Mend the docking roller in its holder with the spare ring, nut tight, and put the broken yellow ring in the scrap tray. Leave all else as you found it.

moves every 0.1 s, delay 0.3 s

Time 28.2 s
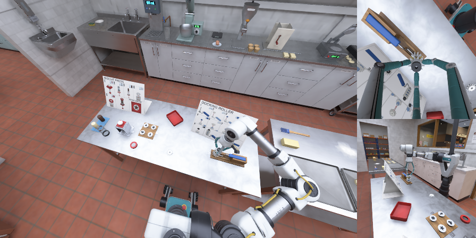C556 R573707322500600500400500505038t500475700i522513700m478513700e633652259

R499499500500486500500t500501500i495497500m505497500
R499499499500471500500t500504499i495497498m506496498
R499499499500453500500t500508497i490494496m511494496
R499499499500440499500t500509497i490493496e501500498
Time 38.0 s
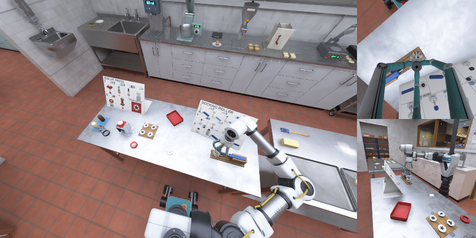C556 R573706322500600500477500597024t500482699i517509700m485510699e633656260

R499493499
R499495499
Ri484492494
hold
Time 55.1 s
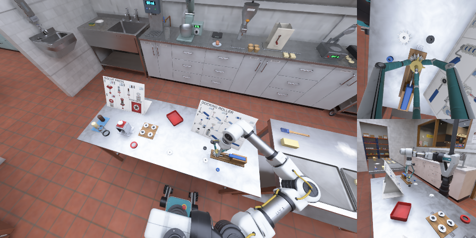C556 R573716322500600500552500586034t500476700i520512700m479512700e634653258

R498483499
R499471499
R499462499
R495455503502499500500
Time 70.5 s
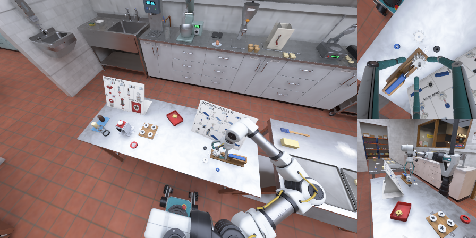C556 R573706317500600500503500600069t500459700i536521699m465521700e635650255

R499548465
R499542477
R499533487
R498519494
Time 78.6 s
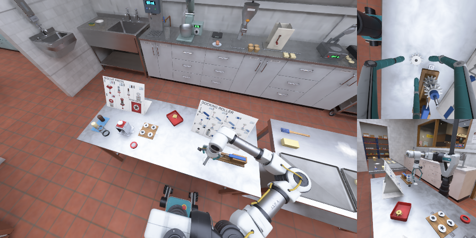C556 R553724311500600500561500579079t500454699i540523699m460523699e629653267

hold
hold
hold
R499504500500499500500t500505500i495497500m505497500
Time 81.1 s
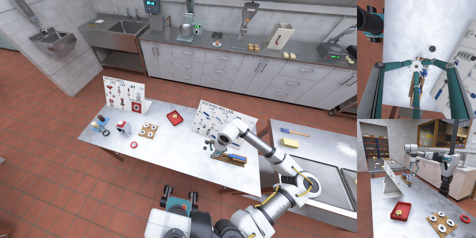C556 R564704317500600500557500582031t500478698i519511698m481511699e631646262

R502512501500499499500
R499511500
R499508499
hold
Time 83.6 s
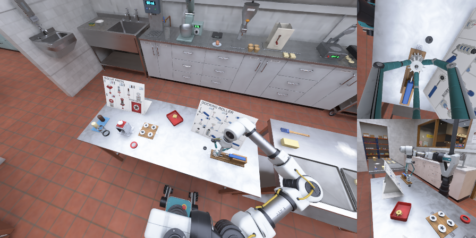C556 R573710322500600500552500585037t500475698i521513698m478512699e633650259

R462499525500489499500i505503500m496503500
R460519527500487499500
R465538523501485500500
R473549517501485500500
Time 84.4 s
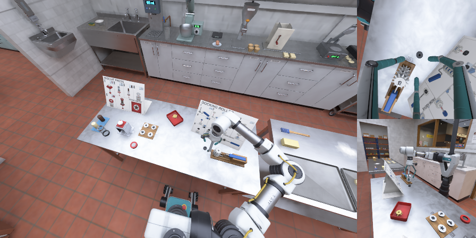C556 R558714333500600499534500594075t500456699i538522699m462522700e623650275

R498517499
hold
hold
hold
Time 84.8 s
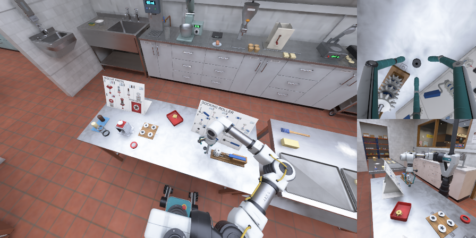C556 R555730335500600500523500597075t500456699i538522699m462522700e622657277

hold
R499505500t500506500i495497500m505497500
R498510500t500511500i490494500m510494500
R498509500t500512500i490494500m511494500
Rt500512500i490494500m511494500
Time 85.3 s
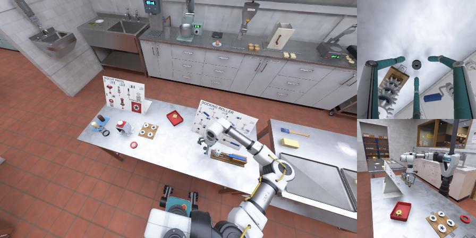C556 R555732335500600500522500598075t500456699i538522699m462522700e622658277

R499500500t500512500i489494500m511493500
Rt500512500i489494500m511493500
Rt500501500i498499500m502498499
Rt500506498i493496498m508496497
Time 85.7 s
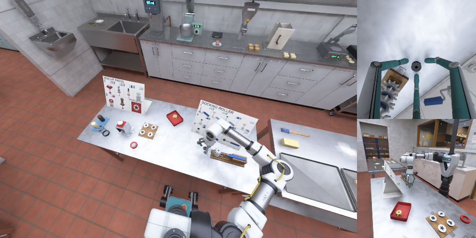C556 R554735335500600500522500598050t500469700i528516700m473516700e622660277

Rt500503500i498499500m503499500
R499497499500499500500t500502500i497498500m503499500
R499488499500498500500t500504499i493496498m506496498e501493499
R500476498500495500500t500509497i487493495m512492495e502487498
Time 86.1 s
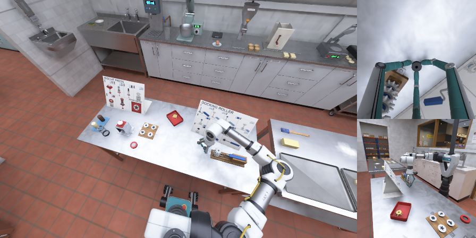C556 R555735335500600500522500598031t500478699i519511699m482510699e622660277

R503460496500489500500i487493495
R507449493500483500500t500509497
R513445490500479500500
R518447486499477500500m512494496
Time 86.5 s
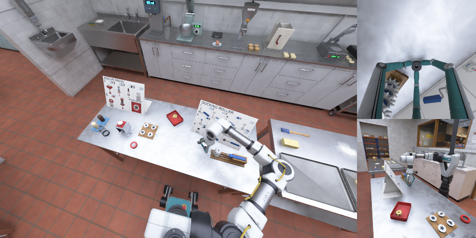C556 R555731335500600500520500598025t500481699i517510699m484509699e622658277

R524451481499477500500
R529457477499477499500
R533468474500479499500
R532482475500483499500
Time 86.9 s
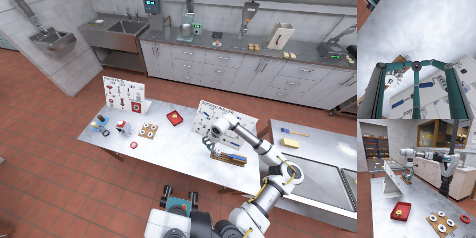C556 R559714332500600501497499600024t500481698i516510699m484509699e625650273

R523496482500488500500
R512506490
R504511496499497500500
R500511498e502502496
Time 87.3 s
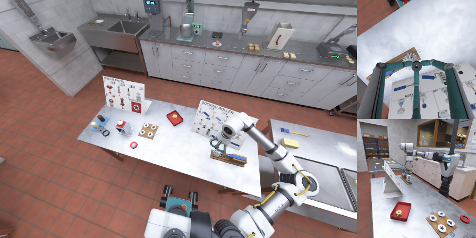C556 R570702324500600501472499596024t500481698i516510699m485509699e631647262

R499508499
hold
hold
hold
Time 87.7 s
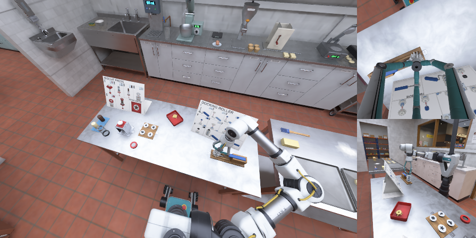C556 R573705322499600500466500594024t500481698i516510699m485509699e633649258

R498500499500515499500t500508498m512492496
R498500499500531499500
R498500499500549500500
R498500499500561500500
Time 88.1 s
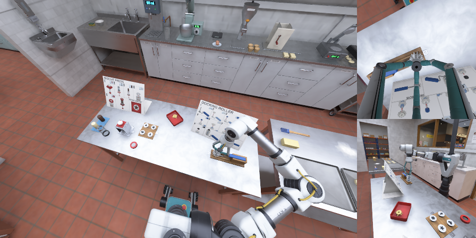C556 R573706322500600500467500594024t500481698i516510699m485509699e633648258

R498500499500569500500e502498496
R498500499500572500500
R498500500500573500500
R498500499500573500500
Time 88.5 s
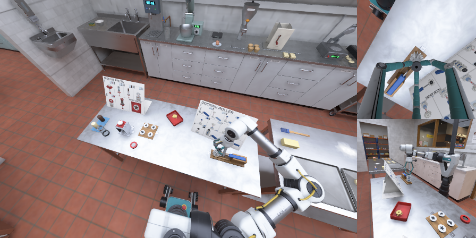C556 R573706322500600500524500597024t500481698i516509698m484509699e633648259

R498500500500572500500e502498496
R498500499500572500500
R498500499500573500500
R498500500500573500500
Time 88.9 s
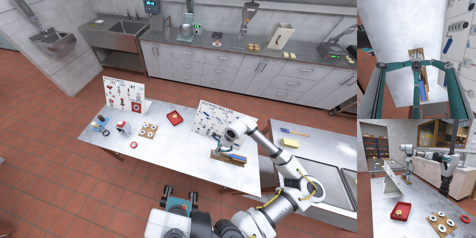C556 R573706322500600500589500545024t500481698i516509698m484509699e633648259

R499500500500573499500e501498498
R499500500500572499500
R499500500500572499500i488495497
R499500499500572500500e502496495
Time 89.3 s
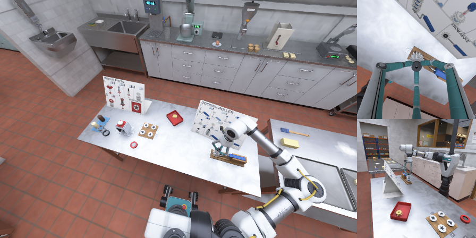C556 R573707322500600500592500461024t500481698i517509699m485509699e633647259

R499500499501573500500
R499500499500573500500
R499500499500573500500
R499500500500572500500
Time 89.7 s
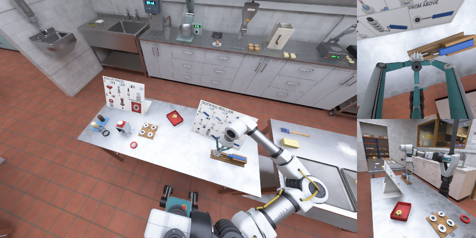C556 R573706322500600500530500405024t500481698i517510699m485509699e633645258

R499500499500572499500e502497496
R499500499500572499500i488495496m511491495
R499500499500572500500
R499500499500572500500e501497497
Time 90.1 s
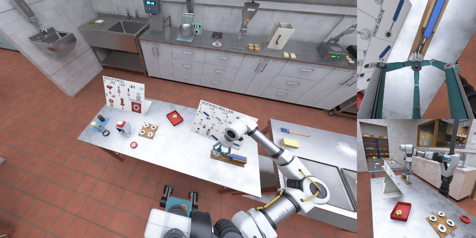C556 R573706322500600500447500415024t500481698i517510699m485509699e633644258

R499500499500573500500
R499500499500571500500
R499500499500563500500
R499500499500551500500
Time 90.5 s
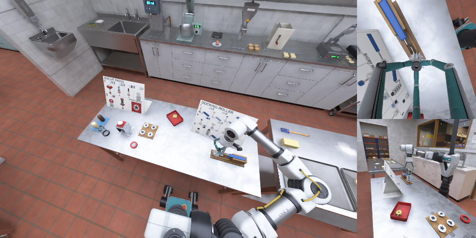C556 R573707322500600500401500485024t500481699i516510699m484509698e633643257

R499500499500532500500e501497497
R499500499500516500500
hold
hold
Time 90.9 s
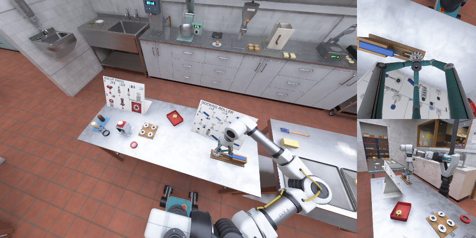C556 R573707322500600500416500554024t500481699i516510699m484508698e633642258

Rm513493496
hold
Rt500508498i490494497m512493496
R499500499500499500500t500504499i495497499m506496498
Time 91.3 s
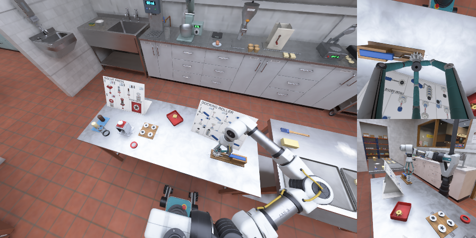C556 R573707322500600500421500561024t500481699i516510699m484508698e633641257

R499500499500498500500t500499500i500500501m500499500
R499500499500489500500i501501500m499500500
R499500499500476500500t500498500i501501500m499501500
R499499499500459500500t500498500i502501499m498501500
R498499499500445500500t500497500
R498498500500436500500t500499500i502500500m499501500
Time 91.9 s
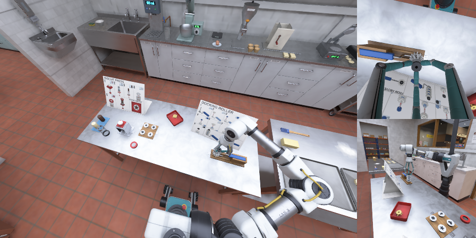C556 R573707322500600500419500558027t500480699i517511699m483509699e633641257

R499498500500432500500t500499500i502501500m499501500e501503499
R499498499500430500500t500499501i502501501m498502501
R499498499500430500500t500498501i502501501
R498498499500430500500
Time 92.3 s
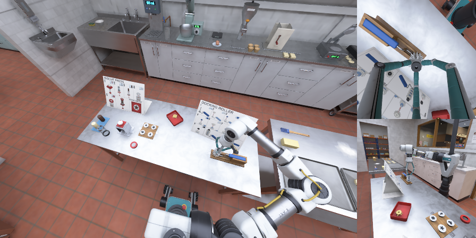C556 R573707322500600500400500504032t500477699i519512699m481510699e633643257

R498499499501430500500m499501500e500504500
R498499499501430500500
R499499499501430500500
R499498499500430500500
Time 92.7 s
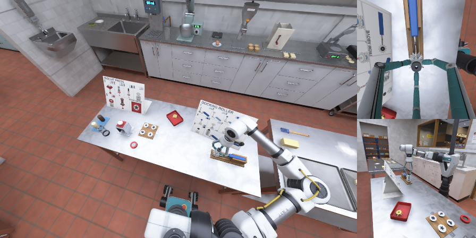C556 R573707322500600500430499429036t500475700i521513700m479512700e633644258

R499499500500430500500e501504499
R499498500500430500500
R499498499501430500500
R499499499501430500500e501502498
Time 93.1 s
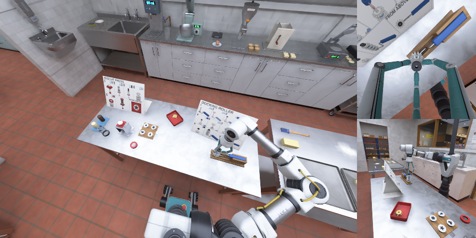C556 R573707322500600500507500400037t500475700i522513700m478513699e633645258

R499499499500430500500
R499499499500430500500
R498498499500430500500
R499499499500430500500e502503497
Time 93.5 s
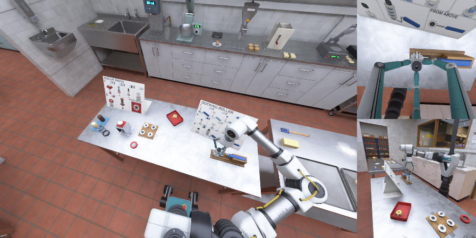C556 R573707322500600500579500438037t500475700i522513700m478513699e633646258

R499498499501430500500
R499498499500430500500
R498499499500431500500
R499499500500436500500
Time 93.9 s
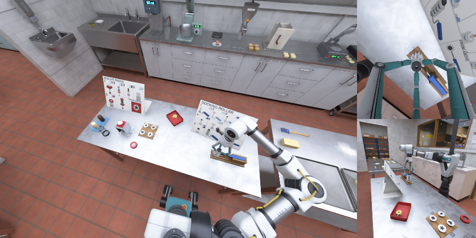C556 R573706322500600500598500517037t500475700i522513700m478513699e633647258

R499499500500445500500e501503499
R499499499500461500500
R498499499500479500500
hold
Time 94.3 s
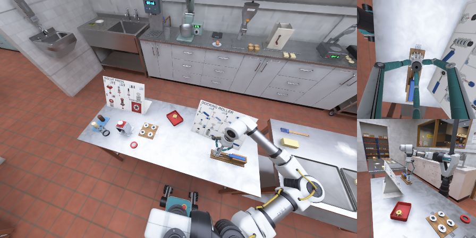C556 R573707322500600500555500584037t500475700i522513700m478513699e633649259

hold
hold
Rt500501500i499499500
R499499499500501499500t500505500i495497500m505497500
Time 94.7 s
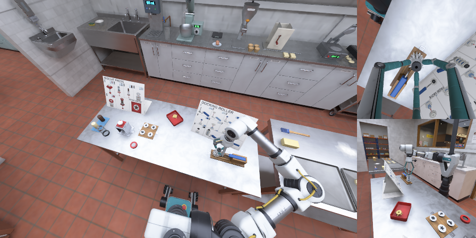C556 R573707322500600500523500597037t500475700i522513700m478513699e633648258

R499499499500502499500m509495500
Rt500505500i495497500m504498500
R499498499500503500500t500505500i495497500
R499498499501514500500t500503499i496498499m504498499
R499499500501529500500t500506498i491495497m510494497
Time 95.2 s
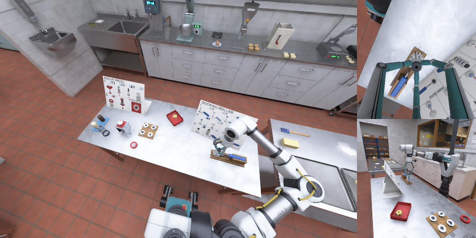C556 R573707322500600500524500597027t500480700i518510700m483510700e633648259

R499499500500546500500t500507497i489494496m512492496e502498496
R499499500500559500500i489495496
R498499499500566500500i489496496m510493497
R498499499500569500500
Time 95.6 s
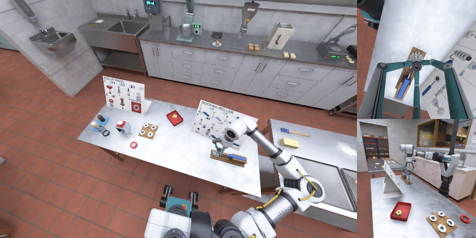C556 R573707322500600500544500590025t500481699i517509700m484510700e633648259

R498499499500570500500e502497496
R499498499500570500500
R499498499500570500500
R499498499500570500500
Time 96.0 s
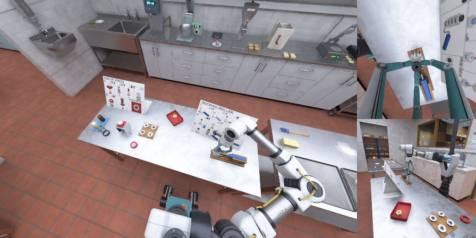C556 R573707322500600500594500533025t500482699i517509700m484510700e633648259

R499499499500570500500t500507498i488496496m510492496
R499499499500570499500e500497499
R499499499500570499500
R498498499500570500500
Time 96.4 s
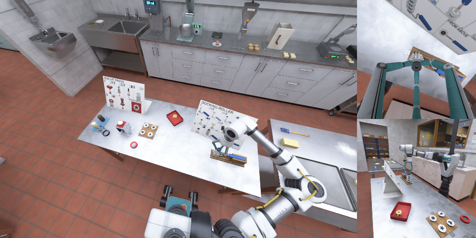C556 R573707322500600500588500452025t500481699i517509699m484510700e633647258

R498498499500570500500i490497497m510494496e501497497
R499498499500570500500
R499498499500570499500i489496496m510493496
R499499499500570500500e501498497
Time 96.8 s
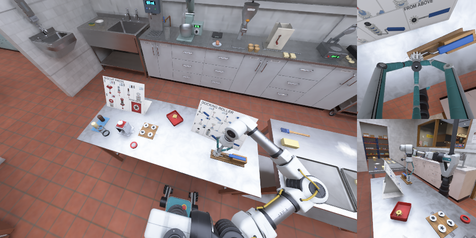C556 R573707322500600500523500403024t500481699i516509699m484509700e633645258

R499499499500570500500
R499498499500570500500
R498498499500570500500e500495498
R498498500500570500500
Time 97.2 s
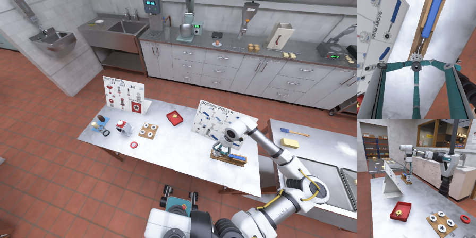C556 R573707322500600500443500418024t500481699i516509699m484509699e633645258

R498498499500570500500
R499499499499569500500i489497497
R499498499499561500500i489496497
R499498499500550500500i490497497
